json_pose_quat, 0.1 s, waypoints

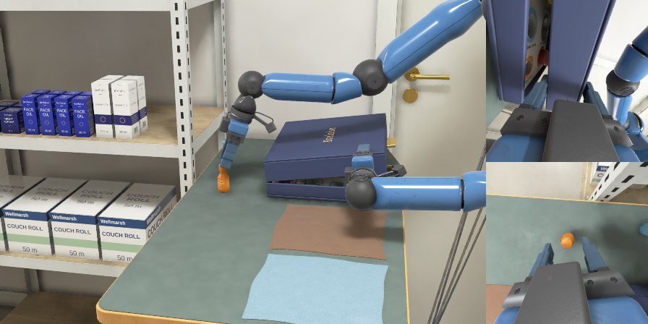R 734 -29 94, 33 9 -94, 26 -97 0, 58. L 353 -12 116, 0 -100 -1, 12 -1 99, 68. Base. Camera 310 1544 661, 22 -92 -33, -97 -23 -2
{"right": {"position": [0.734, -0.029, 0.094], "rotation": [0.021, -0.976, -0.130, -0.172], "gripper": 0.058}, "left": {"position": [0.353, -0.012, 0.116], "rotation": [0.703, 0.708, 0.045, -0.042], "gripper": 0.068}, "base": [0.000, 0.000, 0.000]}

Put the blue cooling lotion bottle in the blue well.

{"right": {"position": [0.741, -0.026, 0.075], "rotation": [0.020, -0.977, -0.122, -0.171]}, "left": {"position": [0.353, -0.013, 0.117], "rotation": [0.704, 0.707, 0.047, -0.045]}}
